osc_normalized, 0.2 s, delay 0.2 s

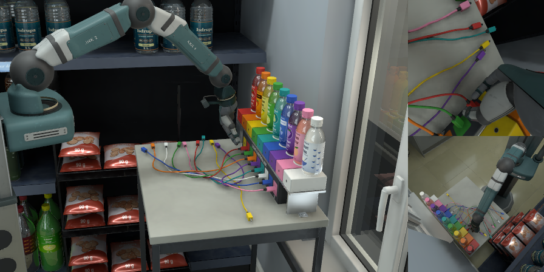R 697 -61 66, 14 -61 -78, 31 78 -55, 11, tips 17 29 124, 15 65 125, 7 43 67. Base. Camera -173 -1384 752, 45 80 -39, 88 -48 1

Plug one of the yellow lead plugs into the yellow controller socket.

[-0.144, -0.186, 0.021, 0.037, -0.057, -0.211, 0.79, 0.000, 0.000, 0.000, 0.002, -0.006, 0.001, 0.000, 0.000, 0.000, 0.000, 0.000, 0.000]
